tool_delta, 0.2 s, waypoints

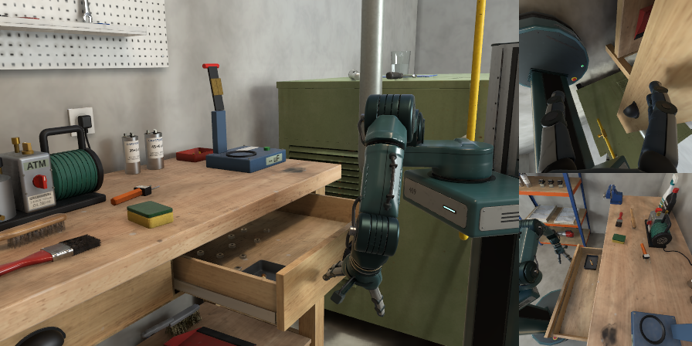R 184 448 849, -1 78 62, -74 -42 52, 106, tips 0 -63 123, 10 63 123, -10 63 123. Camera 1203, -1 22 97, 100 2 0

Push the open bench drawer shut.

R499501500500500500500t500500500i500499500m500499500
